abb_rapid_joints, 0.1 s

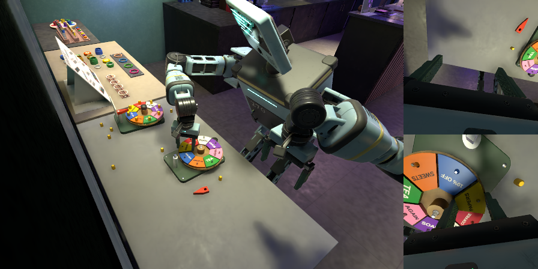R joints 130 24 -98 97 -84 84 27, 514 -81 54, 0 0 -100, 70 -71 0, 55. L joints 151 59 -88 103 -69 112 -131, 457 329 265, 0 0 -100, 0 -100 0, 110. Torso joints 323. Base. Camera 892 523 740, -46 -60 -65, -82 58 5
T_ROB_R: MoveAbsJ [129.9,24.4,-98.4,97.4,-84.1,83.8,27.4], vmax, fine, tool0;
T_ROB_R: g_MoveTo 55.3;
T_ROB_L: MoveAbsJ [151.0,59.1,-88.1,103.5,-68.6,111.5,-131.2], vmax, fine, tool0;
T_ROB_L: g_MoveTo 110.0;
Set_torso [323.4];
Set_base [0.0,0.0,0.0];

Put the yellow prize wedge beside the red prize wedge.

T_ROB_R: MoveAbsJ [129.5,24.4,-98.7,97.4,-84.6,83.4,27.5], vmax, fine, tool0;
T_ROB_R: g_MoveTo 44.3;
